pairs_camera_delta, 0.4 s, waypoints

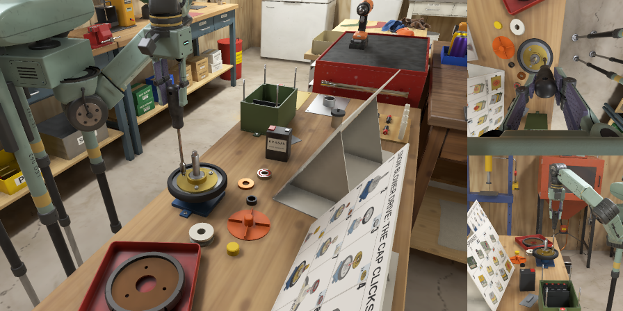R -133 -133 759, 1 85 52, -91 -21 36, 31. Base. Camera 570, -2 -85 -53

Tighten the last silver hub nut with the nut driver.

position x=+3 y=-1 z=+0 rotation rx=-1.0 ry=-46.3 rz=-28.5 grip=-9 | base forward=+0 left=+0 turn_left=+0.0
